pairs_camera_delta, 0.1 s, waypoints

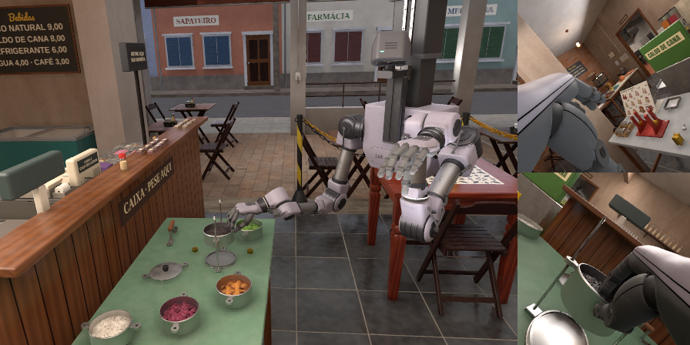R -99 228 1500, -51 85 15, -82 -43 -38, 0, tips 15 41 123, 21 53 125, 5 51 126, -12 59 121, -28 48 110. L 320 22 868, -38 92 -11, 64 35 68, 96, tips 15 12 123, 26 -105 124, 5 -106 125, -16 -106 122, -40 -102 103. Base. Camera 1601, -3 -95 -31

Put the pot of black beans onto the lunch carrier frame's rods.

R: position x=+1 y=+66 z=+22 rotation rx=-0.9 ry=-0.2 rz=+0.7 thumb thumb_x=+4 thumb_y=+28 thumb_z=-14 index index_x=-2 index_y=-20 index_z=-10 middle middle_x=+0 middle_y=-11 middle_z=-6 ring ring_x=+0 ring_y=-3 ring_z=-1 little little_x=+0 little_y=+0 little_z=+0 | L: position x=+0 y=+0 z=+0 | base forward=+0 left=+0 turn_left=+0.0
